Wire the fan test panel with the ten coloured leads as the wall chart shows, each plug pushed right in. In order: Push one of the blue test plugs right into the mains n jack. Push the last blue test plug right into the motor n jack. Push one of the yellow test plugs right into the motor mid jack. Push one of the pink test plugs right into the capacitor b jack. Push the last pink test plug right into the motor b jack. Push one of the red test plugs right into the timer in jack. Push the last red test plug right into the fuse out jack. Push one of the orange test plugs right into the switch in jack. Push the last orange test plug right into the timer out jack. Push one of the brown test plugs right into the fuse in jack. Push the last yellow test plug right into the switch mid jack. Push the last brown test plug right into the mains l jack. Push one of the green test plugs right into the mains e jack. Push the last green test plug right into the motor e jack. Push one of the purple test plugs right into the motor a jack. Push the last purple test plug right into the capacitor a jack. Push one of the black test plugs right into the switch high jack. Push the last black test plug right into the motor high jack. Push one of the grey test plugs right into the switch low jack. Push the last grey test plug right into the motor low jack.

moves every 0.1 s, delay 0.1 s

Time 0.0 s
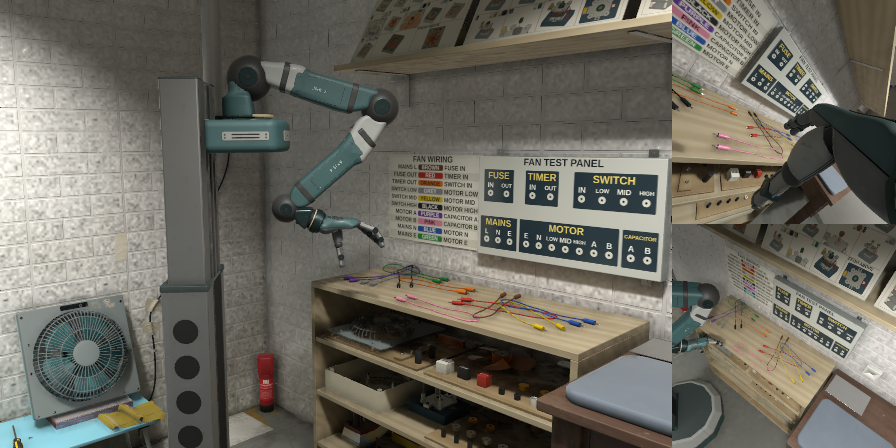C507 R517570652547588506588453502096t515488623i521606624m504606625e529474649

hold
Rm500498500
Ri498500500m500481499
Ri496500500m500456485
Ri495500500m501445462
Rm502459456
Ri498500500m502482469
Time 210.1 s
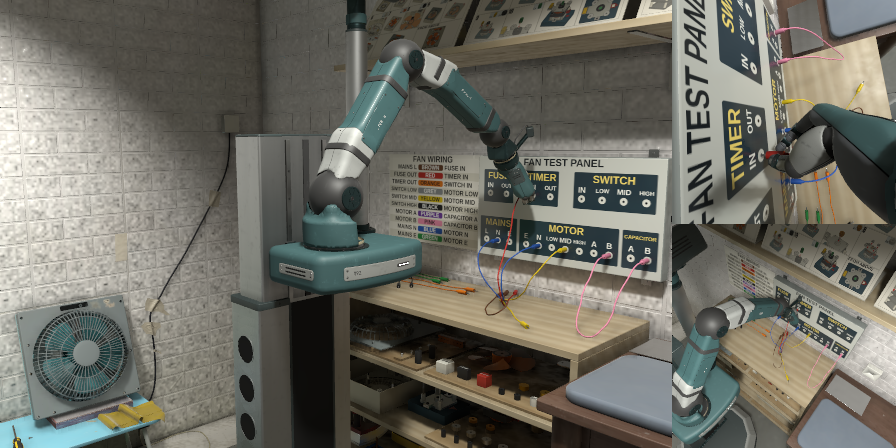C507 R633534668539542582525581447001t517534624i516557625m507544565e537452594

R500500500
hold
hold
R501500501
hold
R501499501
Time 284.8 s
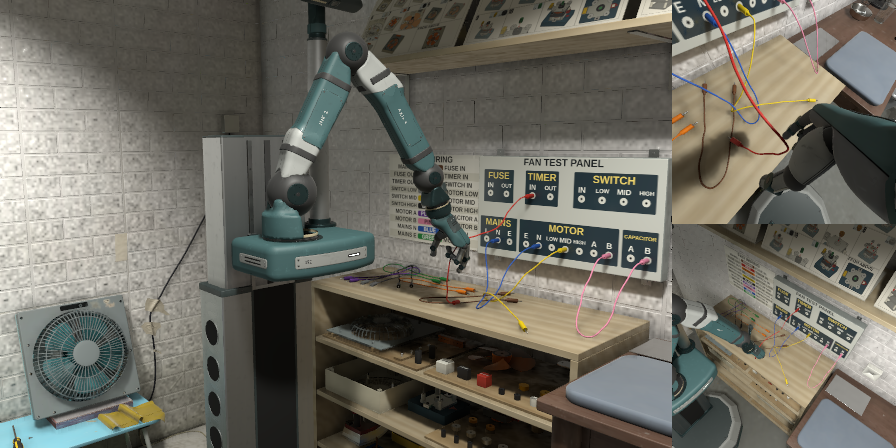C507 R573573637483585549576543451043t515506624i515587626m507544574e508446607

R514495487496492498500
R508496491498495499500
hold
R500500499500500500500
hold
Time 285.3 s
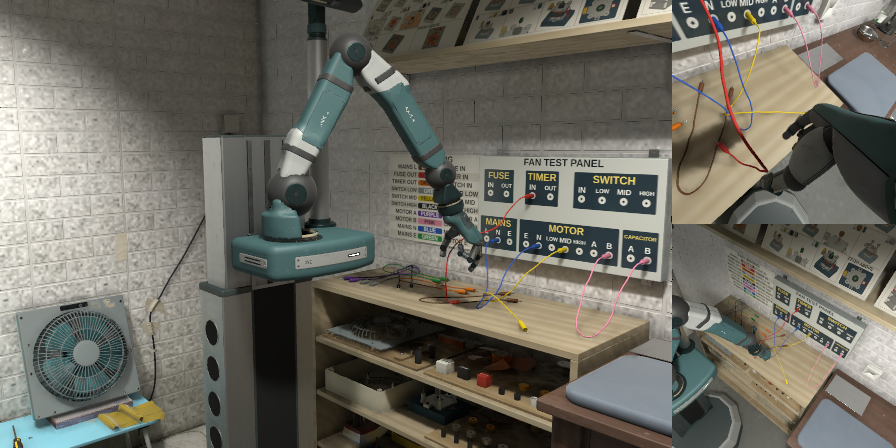C507 R578572632479588542582540458043t515506624i515587626m507544574e509447605

hold
hold
R500489500501501498500t500512500i500490500
R500478500502502496500
R498467499503503494500t500511500i500491500
R497460500504504492500t500509500i500487500
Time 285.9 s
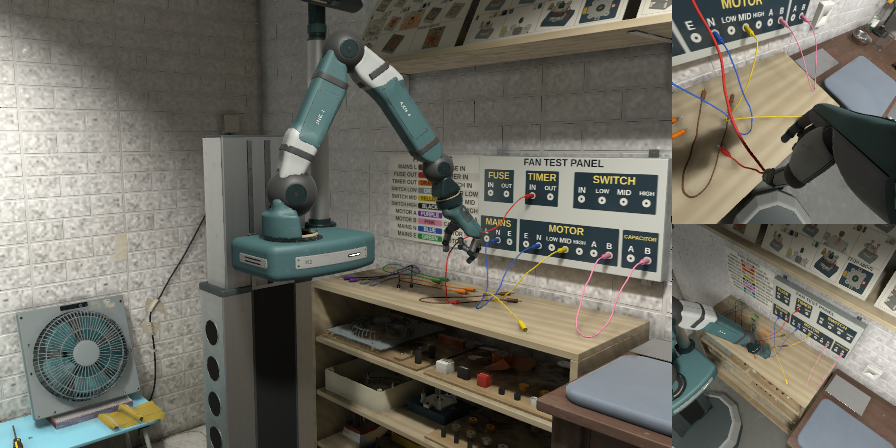C507 R579566632484588544582537457029t515516624i515578626m507544574e505445604

R495457506506505491500t500509500i500493500
R493458515507505491500t500508500i500492499
R490469527509504492500t501508498i502488497m500500499
R487482536511503494500t500502500i500497500m499500500
R487490537511502495500t501508498i501491498m500500499
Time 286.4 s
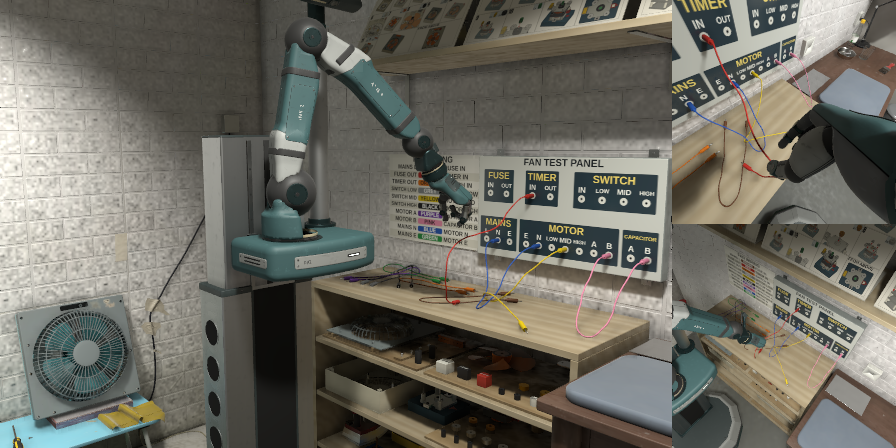C507 R575546640501583556584530454010t515528624i516563624m507544574e485440600

R488494531509501497500t500499501i499504501m500500501
R492497518505500499500
R497499508502500500500
hold
Rt500499500
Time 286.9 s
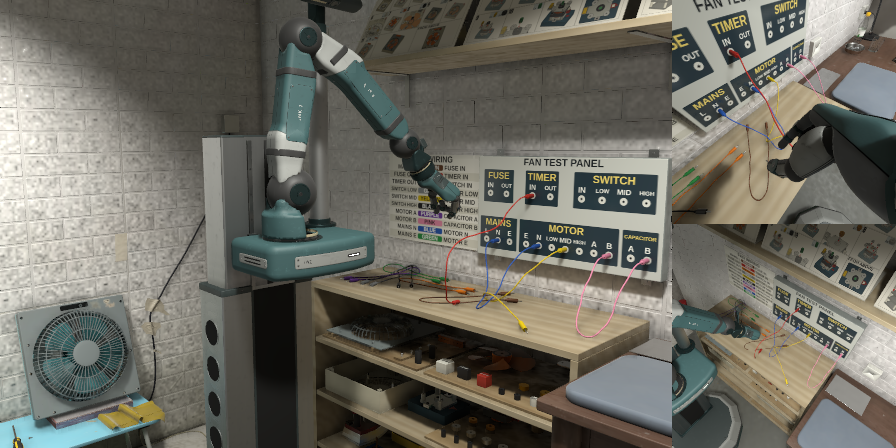C507 R572543651506576565584531456011t515528624i515566625m506544575e481439599

hold
hold
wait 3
B496500500
B484500500
R499500501 B469500500
